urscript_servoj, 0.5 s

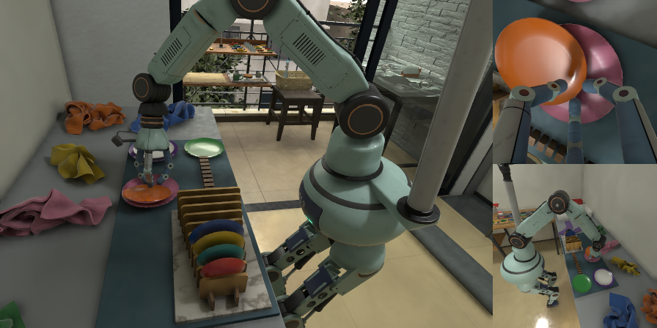R joints 19 37 96 32 46 58, 491 -92 38, 6 33 -94, -18 -93 -33, 24, tips 0 -20 147, 17 10 146, -17 10 147. Torso joints 243. Base. Camera 440 627 548, -24 -81 -53, -97 23 9
servoj([0.3325, 0.6406, 1.6752, 0.5537, 0.8077, 1.0150])
rq_move(212)
set_thumb([0.000, -0.020, 0.147])
set_index([0.017, 0.010, 0.146])
set_middle([-0.017, 0.010, 0.147])
set_torso([0.243])
set_base([0.000, 0.000, 0.0000])

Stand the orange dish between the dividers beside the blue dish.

servoj([0.3374, 0.6089, 1.6748, 0.5390, 0.8374, 1.0326])
rq_move(211)
set_index([0.018, 0.010, 0.146])
set_middle([-0.018, 0.010, 0.147])
set_base([0.000, 0.000, -0.0002])
